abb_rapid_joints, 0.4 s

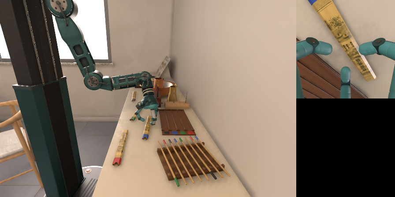R joints -24 10 87 -40 -88 -103, 449 87 33, 0 -2 -100, -58 81 -1, 49, tips 0 -33 137, 28 16 136, -28 16 137. Torso joints 761. Base. Camera 613 -666 460, -21 91 -35, 97 23 1
MoveAbsJ [-24.3,10.2,86.7,-40.0,-88.3,-103.2], vmax, fine, tool0;
g_MoveTo 48.9;
Set_thumb [0.0,-32.8,137.0];
Set_index [28.2,16.3,136.4];
Set_middle [-28.5,16.4,137.2];
Set_torso [761.1];
Set_base [0.0,0.0,0.0];

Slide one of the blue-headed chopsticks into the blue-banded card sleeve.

MoveAbsJ [-24.3,10.4,92.0,-40.0,-92.4,-106.7], vmax, fine, tool0;
g_MoveTo 49.1;
Set_thumb [0.0,-32.7,136.8];
Set_index [28.2,16.5,136.3];
Set_middle [-28.3,16.4,136.7];
